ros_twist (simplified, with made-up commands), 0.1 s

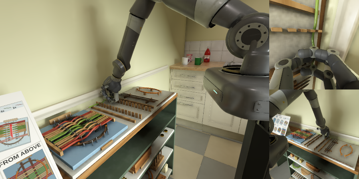R 685 -329 43, 49 -26 -83, 77 -31 55, 7, tips 0 -16 158, 30 -26 132, 0 14 160, -30 -26 138. Base. Camera 309 518 390, 20 -93 -31, -98 -20 -4

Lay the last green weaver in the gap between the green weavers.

twist: {linear: {x: 0.001, y: 0.005, z: -0.011}, angular: {x: 0.00, y: 0.00, z: 0.00}}
gripper: {position: 0.007}
thumb: {thumb_x: 0.000, thumb_y: 0.000, thumb_z: 0.000}
index: {index_x: 0.000, index_y: 0.000, index_z: 0.000}
middle: {middle_x: 0.000, middle_y: 0.000, middle_z: 0.000}
ring: {ring_x: 0.000, ring_y: -0.001, ring_z: -0.013}
cmd_vel: {linear: {x: 0.000, y: 0.000}, angular: {z: 0.00}}
